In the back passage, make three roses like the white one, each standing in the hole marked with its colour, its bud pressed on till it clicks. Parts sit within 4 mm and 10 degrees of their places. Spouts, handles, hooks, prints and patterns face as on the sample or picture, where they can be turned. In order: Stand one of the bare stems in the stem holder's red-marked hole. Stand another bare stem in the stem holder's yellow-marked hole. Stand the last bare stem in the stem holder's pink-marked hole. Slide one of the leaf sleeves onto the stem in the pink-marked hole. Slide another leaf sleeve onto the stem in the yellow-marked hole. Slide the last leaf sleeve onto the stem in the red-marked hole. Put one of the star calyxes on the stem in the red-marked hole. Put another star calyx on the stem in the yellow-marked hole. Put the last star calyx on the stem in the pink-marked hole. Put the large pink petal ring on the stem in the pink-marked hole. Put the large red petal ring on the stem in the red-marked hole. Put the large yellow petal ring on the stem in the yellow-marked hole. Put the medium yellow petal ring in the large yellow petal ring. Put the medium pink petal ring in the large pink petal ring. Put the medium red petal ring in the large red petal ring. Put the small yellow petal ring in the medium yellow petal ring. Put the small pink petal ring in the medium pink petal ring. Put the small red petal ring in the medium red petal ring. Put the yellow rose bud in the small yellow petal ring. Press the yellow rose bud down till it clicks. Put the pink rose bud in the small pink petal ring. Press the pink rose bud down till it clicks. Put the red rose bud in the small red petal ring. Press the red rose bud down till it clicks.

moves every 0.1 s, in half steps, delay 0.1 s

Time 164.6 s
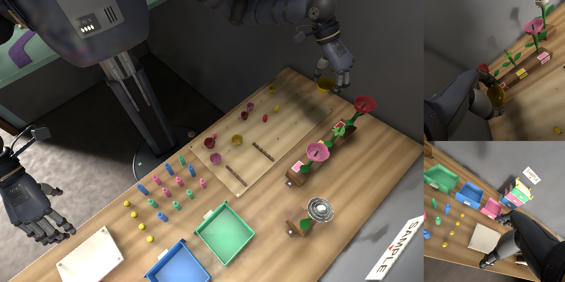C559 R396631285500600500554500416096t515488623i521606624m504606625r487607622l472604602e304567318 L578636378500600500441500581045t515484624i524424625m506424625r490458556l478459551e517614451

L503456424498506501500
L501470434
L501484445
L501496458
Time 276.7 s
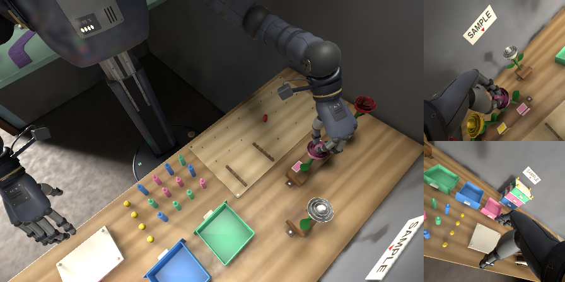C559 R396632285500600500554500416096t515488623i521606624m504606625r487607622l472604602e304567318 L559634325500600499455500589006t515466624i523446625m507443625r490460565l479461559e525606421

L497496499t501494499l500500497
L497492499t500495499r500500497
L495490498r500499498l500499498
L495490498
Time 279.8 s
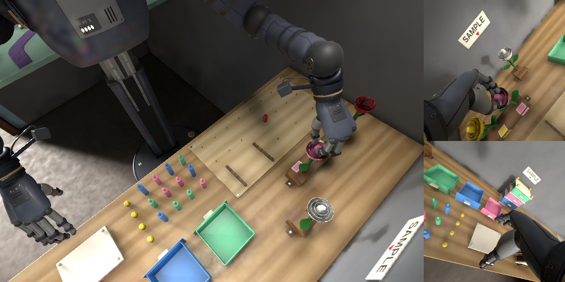C559 R396632285500600500554500416096t515488623i521606624m504606625r487607622l472604602e304567318 L558634324500600500464500593019t514471625i523438625m507436626r490459561l478460556e526605421

Lt501500500
L500498500r500500502
L500488500l500500501
L500478500
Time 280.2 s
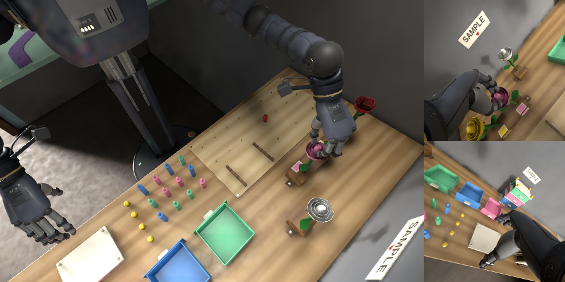C559 R396632285500600500554500416096t515488623i521606624m504606625r487607622l472604602e304567318 L558634324500600500464500593023t515472625i523435626m506434626r491460565l479461559e526605421

L502474495
L504476489
L505484487
L504494489
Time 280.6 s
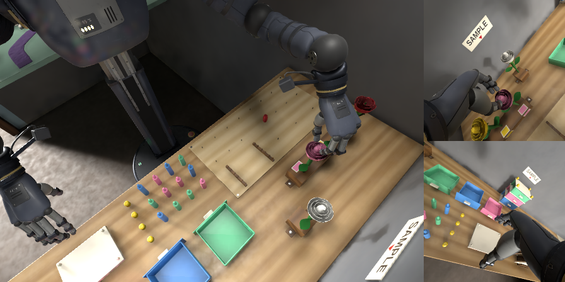C559 R396631285500600500554500416096t515488623i521606624m504606625r487607622l472604602e304567318 L558629323500600499464500593023t515472625i523435626m506434626r491460566l479461559e527604419

L502498495
hold
hold
hold
hold
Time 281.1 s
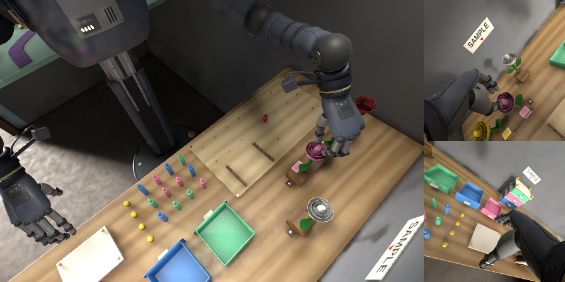C559 R396632285500600500554500416096t515488623i521606624m504606625r487607622l472604602e304567318 L559629322500600500464500593022t515472625i523435626m506434626r491460566l479461559e527603417

L490496511t500503500i500497500m500498500
L477492528
L466494551502498499500
L457500570500496500500
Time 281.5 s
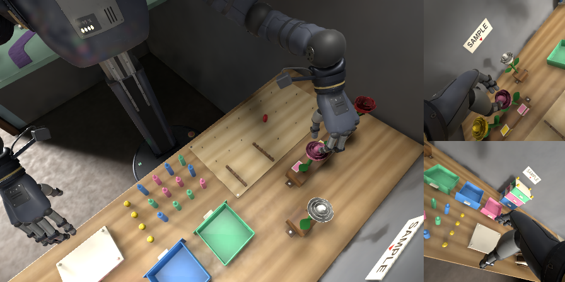C559 R396632285500600500554500416096t515488623i521606624m504606625r487607622l472604602e304567318 L554628327500600500464500593027t515475625i523432626m507432626r491460566l479461559e527604424

L456512586500492500500
L459526593501488502500
L463538594501484502500e489500606
L467546592501484502500
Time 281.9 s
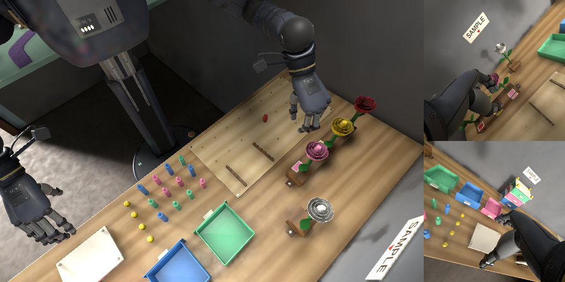C559 R396631285500600500554500416096t515488623i521606624m504606625r487607622l472604602e304567318 L545632347500600500456501590028t515475625i523432626m507432626r491460566l479461559e525606445

L470552588502486499500
L473558585502486499500
L478568578501484502500
L484578571501484502500
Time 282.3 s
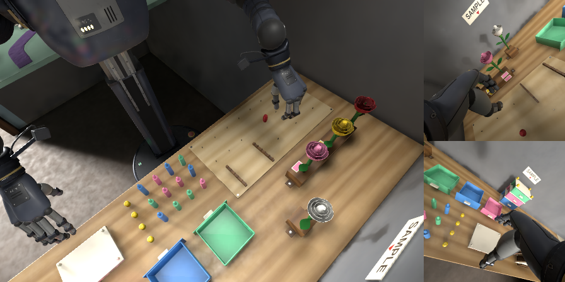C559 R396632285500600500554500416096t515488623i521606624m504606625r487607622l472604602e304567318 L539645365500600500446500584028t515475625i523432626m507432626r491460566l479461559e519605465

L487582568502486499500
L485578564502488499500
L486566557500492500500
L488550547500496500500
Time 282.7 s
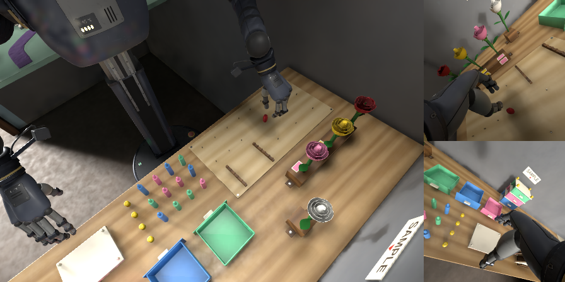C559 R396632285500600500554500416096t515488623i521606624m504606625r487607622l472604602e304567318 L536661378500600500439500579028t515475625i523432626m507432626r491460566l479461559e510606477

L491532533
L495518518
L498508505
hold
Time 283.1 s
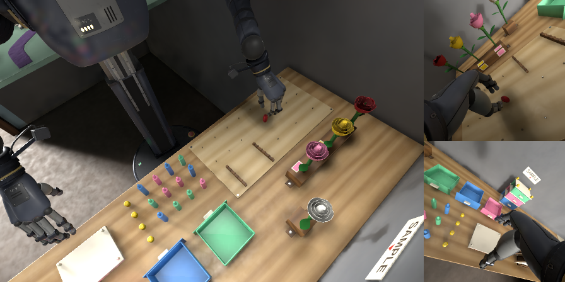C559 R396632285500600500554500416096t515488623i521606624m504606625r487607622l472604602e304567318 L535666383500600500438500579028t515475625i523432626m507432626r491460566l479461559e507605481

L500500500
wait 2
L500512500
L500526500
L498536501
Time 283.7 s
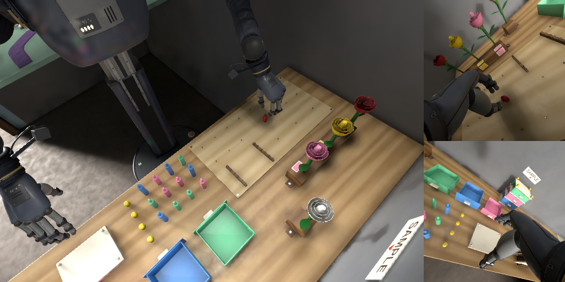C559 R396632285500600500554500416096t515488623i521606624m504606625r487607622l472604602e304567318 L535667383500600500438500579028t515475625i523432626m507432626r491460566l479461559e506606481

L497540499
L500536500
L500526500
L500512500
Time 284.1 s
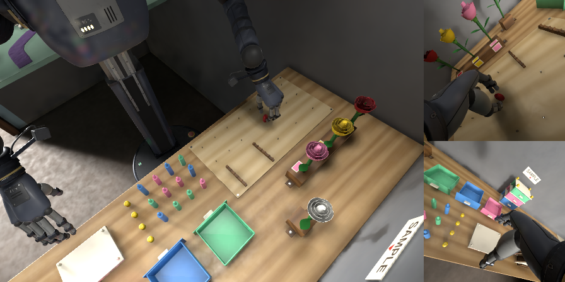C559 R396632285500600500554500416096t515488623i521606624m504606625r487607622l472604602e304567318 L534675383500600500438500579028t515475625i523432626m507432626r491460566l479461559e503610479

L500504500
hold
hold
Lt500493500i500507500m500506500
hold
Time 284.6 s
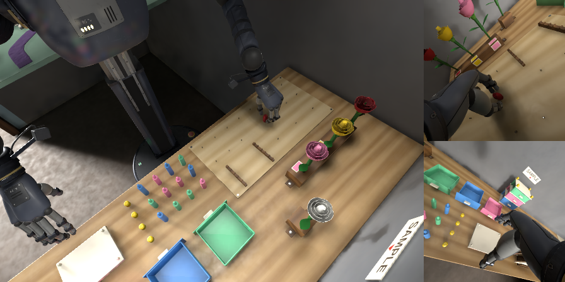C559 R396632285500600500554500416096t515488623i521606624m504606625r487607622l472604602e304567318 L534677383500600500438500579028t515475625i523432626m507432626r491460566l479461559e503610479

Lt500493499i500507499m500506499
Lt500494499i500507499m500507499
Lt500495500i500506500
Lt500501500m500501500
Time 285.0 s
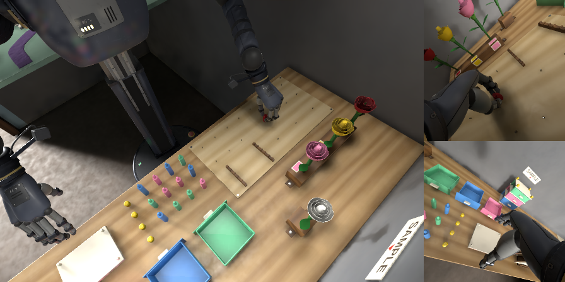C559 R396632285500600500554500416096t515488623i521606624m504606625r487607622l472604602e304567318 L534676383500600500438500579012t515468625i524441626m507441626r491460566l479461559e503610479

Lt500497499i500500499m500501499
Lt501492497i499501498m499503498r499499498l500500498
Lt501489497i499502498r500500497
Lt501492498l501500497
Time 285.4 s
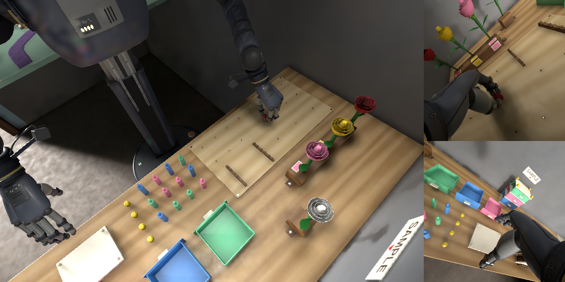C559 R396632285500600500554500416096t515488623i521606624m504606625r487607622l472604602e304567318 L534676383500600500438500579011t515467624i523441625m506441625r490460565l479461559e503610479

L500492500i500504499m500504499r500500497
L500476500r500500497l501499497
L504452500t500493498
L512430497t500492498i499504499r500500497l500500498
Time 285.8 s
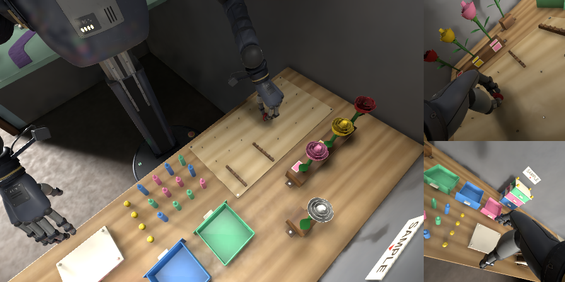C559 R396632285500600500554500416096t515488623i521606624m504606625r487607622l472604602e304567318 L535671383500600500438500579010t516466624i524442625m506441625r490460561l479460555e505608480

L531418495m500504498l500500498
L553420491501502502500i499504499r500499497l500500498
L574428488501504502500l500499498
L587436484500506500500
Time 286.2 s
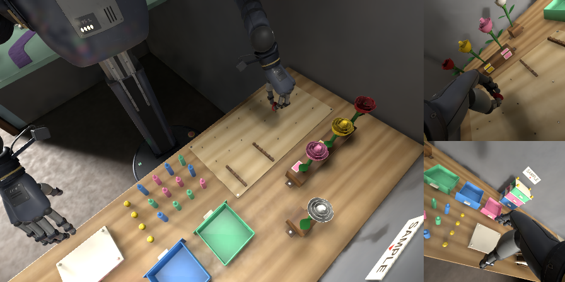C559 R396632285500600500554500416096t515488623i521606624m504606625r487607622l472604602e304567318 L543656382500600500439500579010t515466624i524442625m506441625r491460558l479460553e512600480

L592442485r499499499l500499499
L590444485498504501500
L590444485498506501500t500491497i499505498m500505498r499499499l500499499
L590442485t500490497r500499499
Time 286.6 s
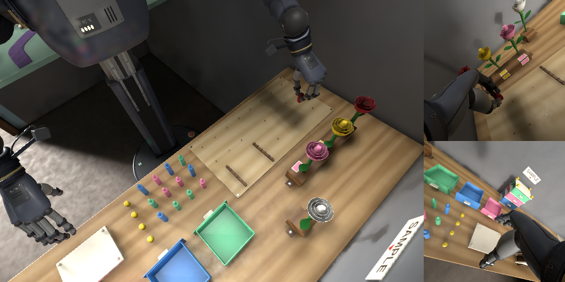C559 R396632285500600500554500416096t515488623i521606624m504606625r487607622l472604602e304567318 L565642378499600500443500582010t515466624i524442625m506441625r490458557l478459552e525587474

L591444487500504500500t500489497
L590444485499504498500r500499499
L588448486499504498500
L582456487500504500500
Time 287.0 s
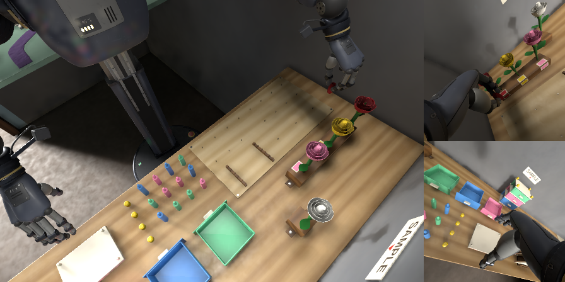C559 R396632285500600500554500416096t515488623i521606624m504606625r487607622l472604602e304567318 L582632376500600500445500583009t515466624i524442625m506441625r490458556l478458551e530585467

L573468487
L561482490
L545492493
L531498495
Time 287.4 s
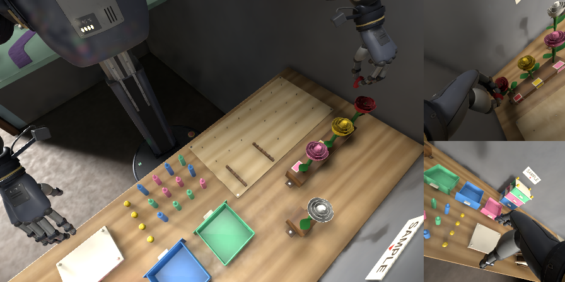C559 R396632285500600500554500416096t515488623i521606624m504606625r487607622l472604602e304567318 L598626374499600500446500584009t515466624i524442625m506441625r490457556l478458551e534588453

L523498496
L516500497
L511500500
hold
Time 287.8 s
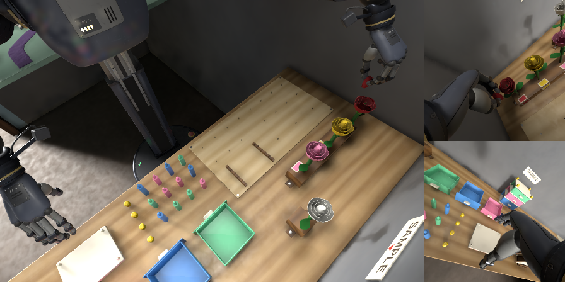C559 R396632285500600500554500416096t515488623i521606624m504606625r487607622l472604602e304567318 L602626373499600500446500584009t515466624i524442625m506441625r490457556l478458551e535588450

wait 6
L500500500
hold
hold
L500500496
L500500489
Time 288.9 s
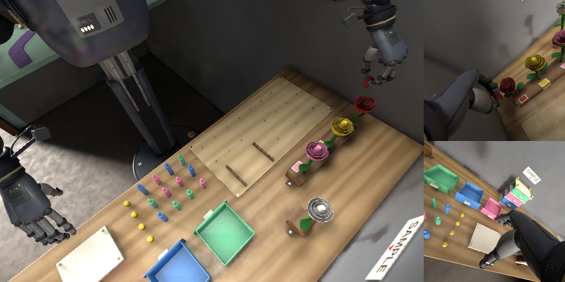C559 R396632285500600500554500416096t515488623i521606624m504606625r487607622l472604602e304567318 L602626373500600500446500584009t515466624i524442625m506441625r490457556l478458551e535588449

L497500475
L497500464
L496502458
L497504460
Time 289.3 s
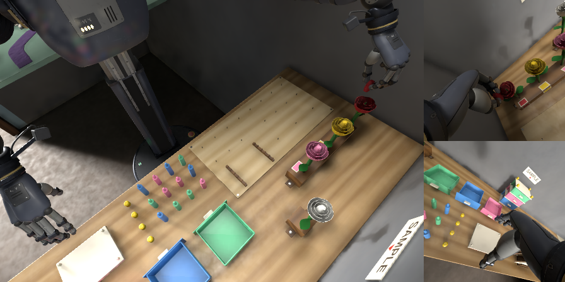C559 R396631285500600500554500416096t515488623i521606624m504606625r487607622l472604602e304567318 L601626367499600500446500584009t515466624i524442625m506441625r490457556l478458551e535590443

L498506470
L500508485
L500510496
L500512500
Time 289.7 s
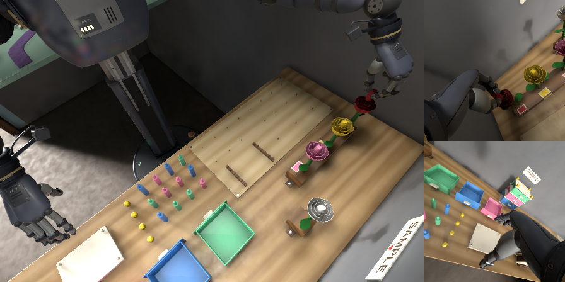C559 R396632285500600500554500416096t515488623i521606624m504606625r487607622l472604602e304567318 L601628362499600500446500584009t515466624i524442625m506441625r490457556l478458551e535591439

L500516500
L500516500
L500516500
L500516500
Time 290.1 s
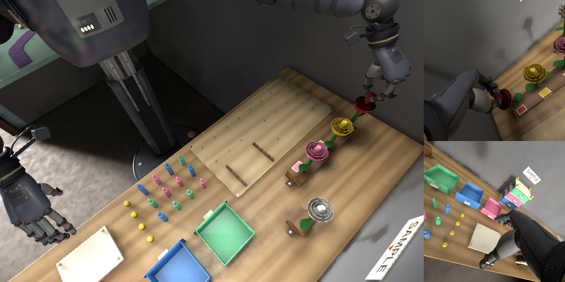C559 R396632285500600500554500416096t515488623i521606624m504606625r487607622l472604602e304567318 L601631362499600500446500584009t515466624i524442625m506441625r490457556l478458551e535592439

L499516503
L499514503
hold
L500502500
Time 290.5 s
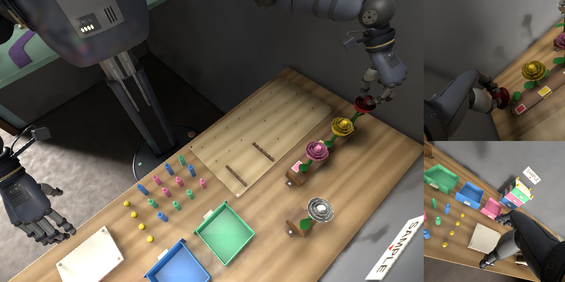C559 R396632285500600500554500416096t515488623i521606624m504606625r487607622l472604602e304567318 L601634362499600500446500584009t515466624i524442625m506441625r490457556l478458551e534593439

hold
hold
hold
hold
Lt500495499i499503500m500503499
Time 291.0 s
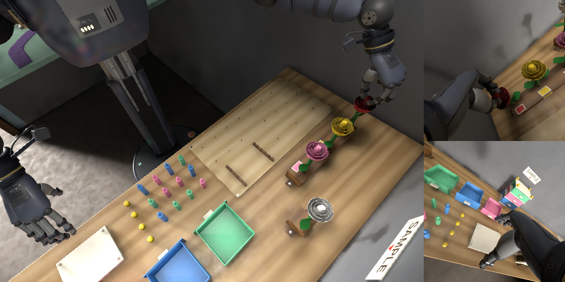C559 R396632285500600500554500416096t515488623i521606624m504606625r487607622l472604602e304567318 L601634362499600500446500584009t515466624i524442625m506441625r490457556l478458551e534593439

Lt500499500i500501500m500501500
Lt500501500i500499500m500498500
Lt500502500i500497500m500497500
Lt500503500i500496500m500496500
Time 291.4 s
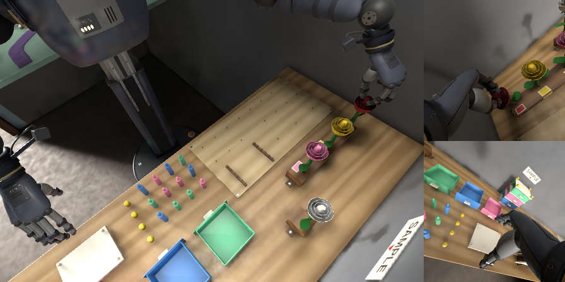C559 R396632285500600500554500416096t515488623i521606624m504606625r487607622l472604602e304567318 L601634362499600500446500584013t515468625i524440625m506439626r490457556l478458551e534593439

Lt500504500i500496500m500496500
Li500496500r500500503l500501503
Lr500501504
Lr500502507l501502506
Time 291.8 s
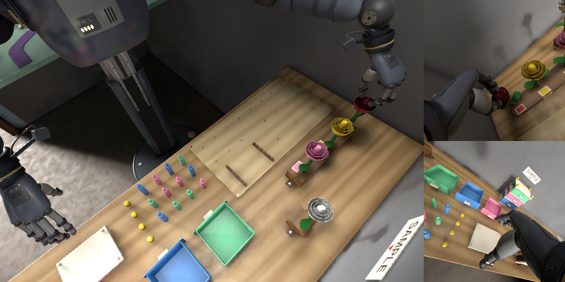C559 R396632285500600500554500416096t515488623i521606624m504606625r487607622l472604602e304567318 L601634362499600500446500584021t515472625i524436625m506435626r490458558l478459553e534593439

Li500499500
L500494500r500500504l500500503
L500484500r500500502l500500502
L501478497r500500502l500500502
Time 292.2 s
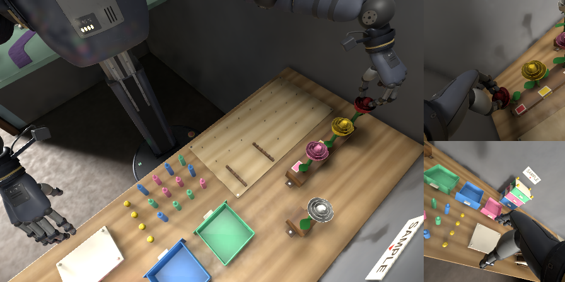C559 R396632285500600500554500416096t515488623i521606624m504606625r487607622l472604602e304567318 L601633362500600500446500584022t515472625i524435625m506435626r490459564l478460558e534592439

L504476494
L504480489r500500502
L506490489
L505498491
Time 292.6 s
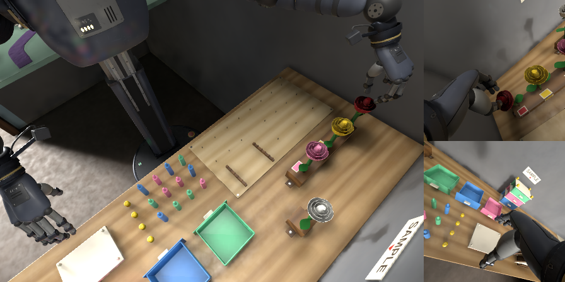C559 R396632285500600500554500416096t515488623i521606624m504606625r487607622l472604602e304567318 L602629360500600500446500584022t515472625i524435625m506435626r490459566l478461559e535591437

L501500497502500499500
hold
L501498502
hold
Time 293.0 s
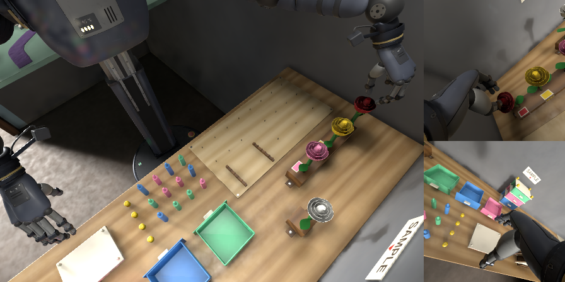C559 R396632285500600500554500416096t515488623i521606624m504606625r487607622l472604602e304567318 L602629360500600500446500584022t515472625i524435625m506435626r490459566l478461559e535591436

hold
hold
L505504491
L509508485497500499500
L507514486
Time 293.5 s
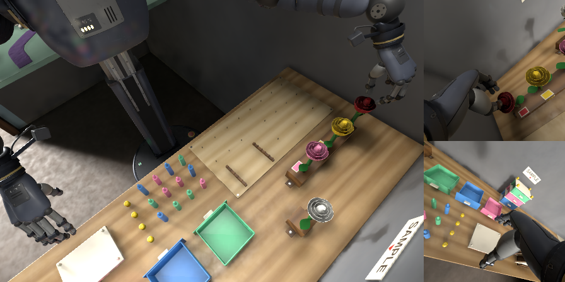C559 R396631285500600500554500416096t515488623i521606624m504606625r487607622l472604602e304567318 L603629359500600500446500584022t515472625i524435625m506435626r490459566l478461559e535591434

L502516495
L501514502
L500512504
L500518504
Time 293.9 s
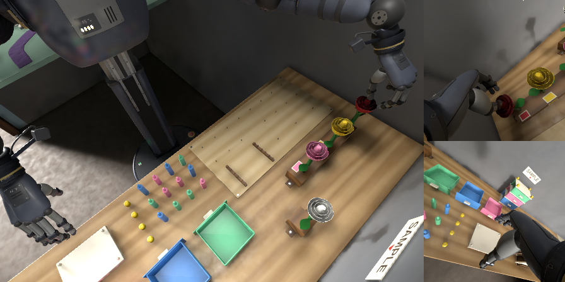C559 R396632285500600500554500416096t515488623i521606624m504606625r487607622l472604602e304567318 L604631357500600499446501584021t515471624i524435625m506435626r490459566l478461559e535592433

L499524503
L501528502
L501534502t500504501
hold
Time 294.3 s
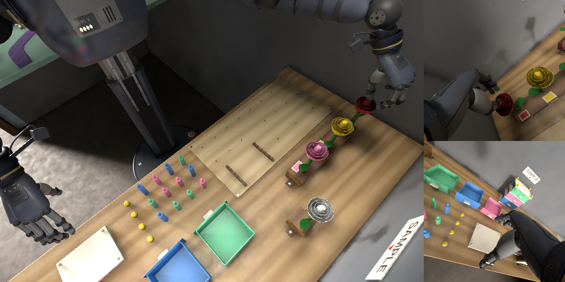C559 R395632285500600500554500416096t515488623i521606624m504606625r487607622l472604602e304567318 L604632358501600498446502584017t516467623i524435625m506435626r490459566l478461559e535592433

Lt499507502
L503534501t498508502
Lt498509502
Lt498510502
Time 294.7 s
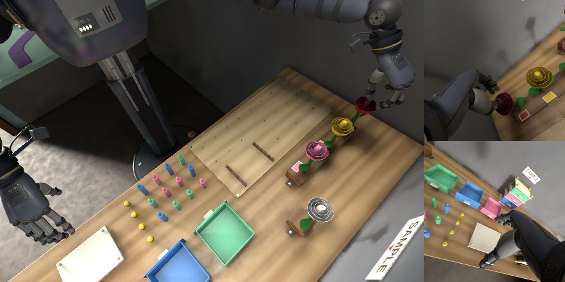C559 R395632285500600500554500416096t515488623i521606624m504606625r487607622l472604602e304567318 L604632358501600498446502584017t516467623i524435625m506435626r490459566l478461559e535592433

L503532503t498510502
L503524503t497510503
L503514501t497510502
L504502498
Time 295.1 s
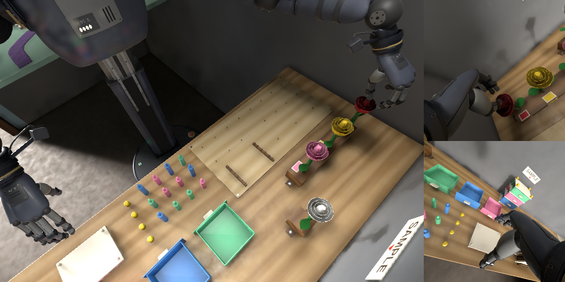C559 R395632285500600500554500416096t515488623i521606624m504606625r487607622l472604602e304567318 L604632358500600499446501584022t515472624i524435625m506435626r490459566l478461559e535592433

L503494501
L494488511t500501501
L484488523t501497500
L485492524t502494499
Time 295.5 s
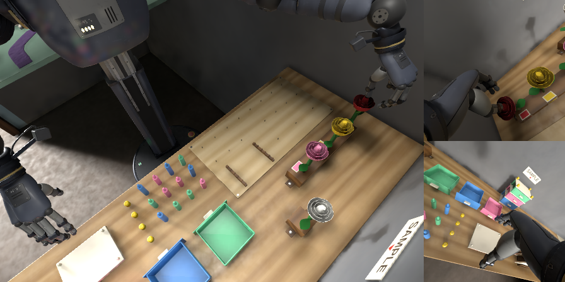C559 R396632285500600500554500416096t515488623i521606624m504606625r487607622l472604602e304567318 L603630359500600500446501584029t513479626i524435625m506435626r490459566l478461559e535592437

L490498518t501494499
L496500506
hold
hold
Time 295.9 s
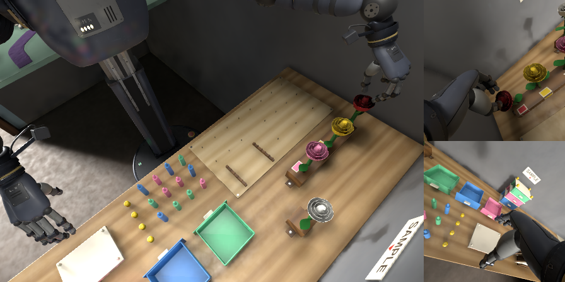C559 R396631285500600500554500416096t515488623i521606624m504606625r487607622l472604602e304567318 L601630362500600499446501584023t515473625i524435625m506435626r490459566l478461559e535592440

hold
L498500501
hold
hold
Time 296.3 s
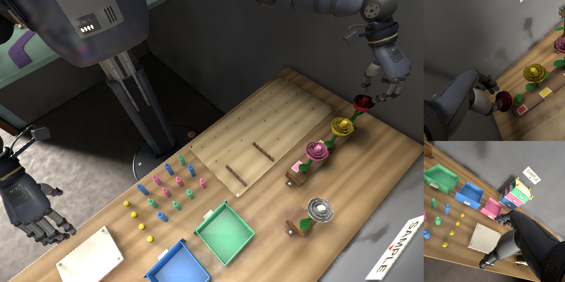C559 R396631285500600500554500416096t515488623i521606624m504606625r487607622l472604602e304567318 L601630362500600499446501584022t515472625i524435625m506435626r490459566l478461559e535592440

hold
L499510507
L495518513503500501500
L496522511
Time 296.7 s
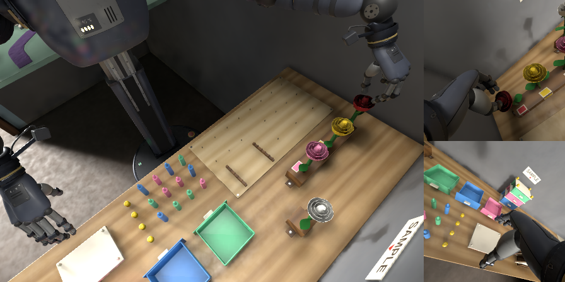C559 R396632285500600500554500416096t515488623i521606624m504606625r487607622l472604602e304567318 L601631362500600499446501584022t515472625i524435625m506435626r490459566l478461559e534592440

L498520505
L500512500
L500504500
hold
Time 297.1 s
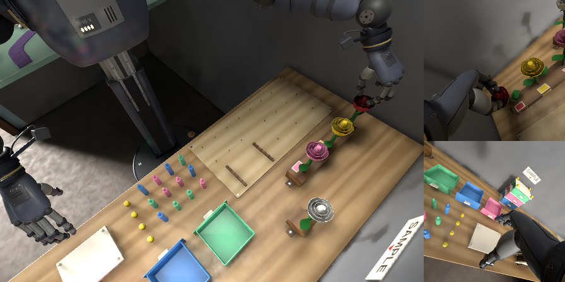C559 R396632285500600500554500416096t515488623i521606624m504606625r487607622l472604602e304567318 L601634364500600500446500584022t515472625i524435625m506435626r490459566l478461559e534593441

hold
hold
hold
hold
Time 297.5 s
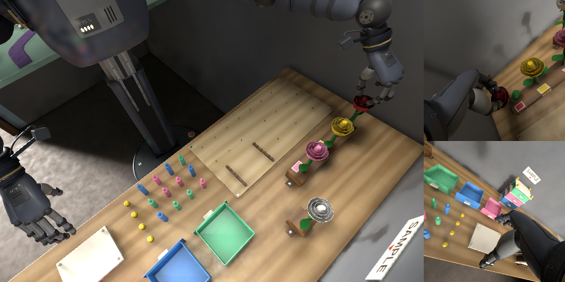C559 R396631285500600500554500416096t515488623i521606624m504606625r487607622l472604602e304567318 L601634364500600500446500584022t515472625i524435625m506435625r490459566l478461559e534593441

Lt500495500i500504500m500505500
Lt500494500i500505500
Lt500494500i500505500m500505500
Lt500494500i500506500m500506500
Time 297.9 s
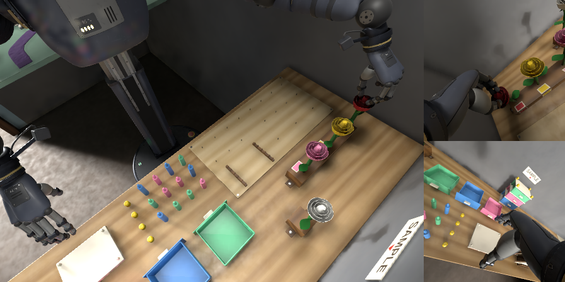C559 R396632285500600500554500416096t515488623i521606624m504606625r487607622l472604602e304567318 L601634364500600500446500584014t515468625i524439626m506439626r490459566l478461559e534593441

Lt500494500i500506500m500506500
Lt500494500i500506500m500501500
Lt500496499i500502499m500502499
Lt501492497i499503499m500504498r500500498l501500499
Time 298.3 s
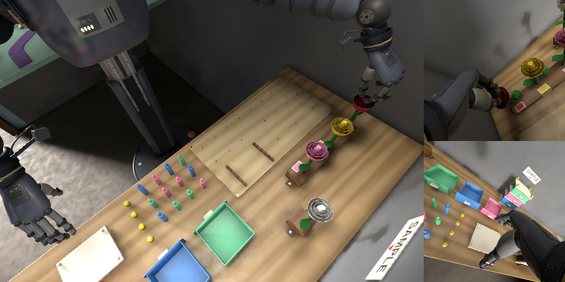C559 R396632285500600500554500416096t515488623i521606624m504606625r487607622l472604602e304567318 L601634364500600500446500584007t515465626i524443626m506442626r490459566l478461559e534593441

L500502500t501493497i499502498r500500497l501500497
L501498497t501494498i499502499m500504498
L500492496r500500497
L501490493r500500497l500499498
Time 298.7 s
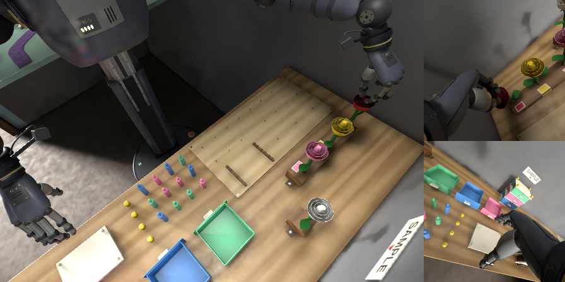C559 R396632285500600500554500416096t515488623i521606624m504606625r487607622l472604602e304567318 L601634364500600500446499584007t515464625i524442626m507442626r490459563l479460557e534593441

L500490491r500499498
L499494494
hold
hold
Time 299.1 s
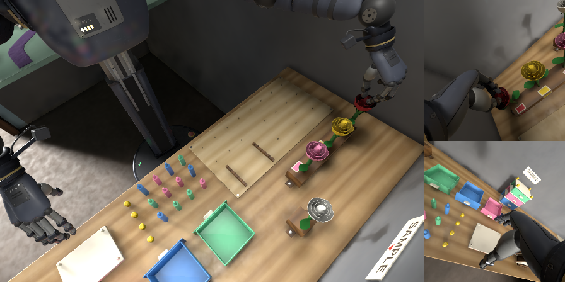C559 R396632285500600500554500416096t515488623i521606624m504606625r487607622l472604602e304567318 L601632362500600501446499584007t515464625i524442626m507442626r490459561l479459555e534593440

L500502500498506501500
L500506500498512501500
L500508500500510500500
L500506500500506500500
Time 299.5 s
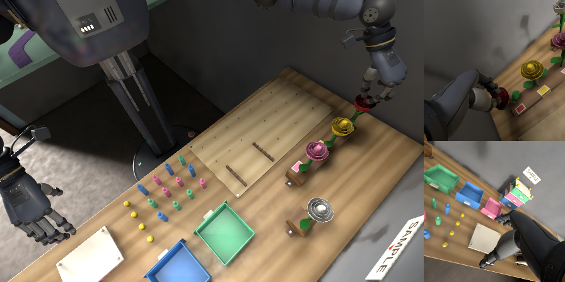C559 R396631285500600500554500416096t515488623i521606624m504606625r487607622l472604602e304567318 L601633362500600500450500587007t515464625i524442626m507442626r490459561l479459555e534593439

L500504500
L500502500
hold
Lt499495498
